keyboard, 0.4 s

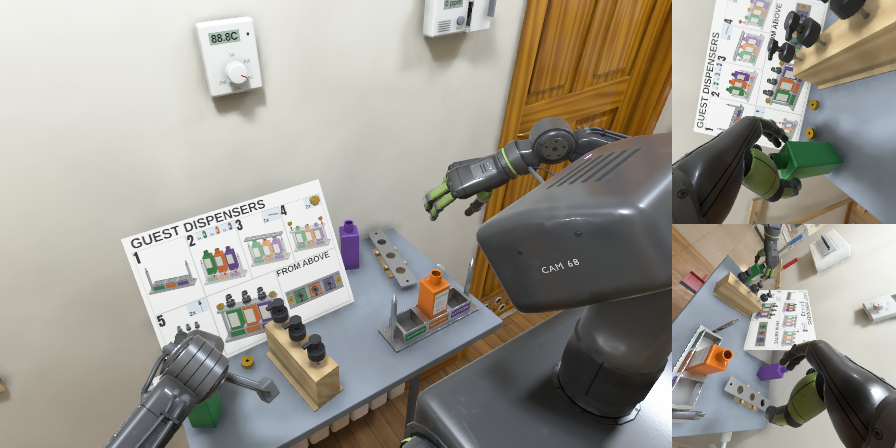R 215 473 698, -20 90 38, -97 -14 -19, 64, tips 15 7 124, 24 86 125, 7 86 125, -10 40 66, -21 39 59. L -263 614 420, -46 89 2, -4 0 -100, 57, tips 15 -12 124, 24 -84 125, 6 -85 125, -10 -40 66, -21 -39 59. Base. Camera 1625, -2 58 82, 100 4 0

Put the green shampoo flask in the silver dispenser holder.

L> f5 x7 thumb 0 -3 0 index 0 7 0 middle 0 7 0 ring 0 0 1
